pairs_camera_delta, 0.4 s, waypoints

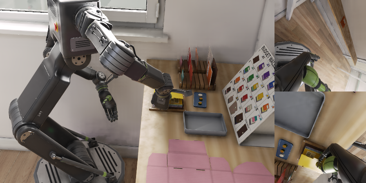R 134 24 1493, 22 -24 95, -22 93 29, 0, tips 16 40 124, 17 52 125, 6 45 63, -11 43 56, -22 42 51. L -147 106 1793, 1 57 -82, -51 -70 -50, 96, tips 15 12 123, 21 -106 124, 4 -106 125, -13 -107 122, -28 -104 102. Base. Camera 1616, 3 -86 -51

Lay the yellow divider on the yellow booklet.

R: position x=-1 y=+11 z=+6 rotation rx=-0.4 ry=-0.1 rz=+0.1 thumb thumb_x=+3 thumb_y=+10 thumb_z=-3 index index_x=+2 index_y=-11 index_z=-4 middle middle_x=+0 middle_y=+0 middle_z=+0 ring ring_x=+0 ring_y=+0 ring_z=+0 little little_x=+0 little_y=+0 little_z=+0 | L: position x=+0 y=+0 z=+0 rotation rx=+0.0 ry=+0.0 rz=+0.1 | base forward=+0 left=+0 turn_left=+0.0
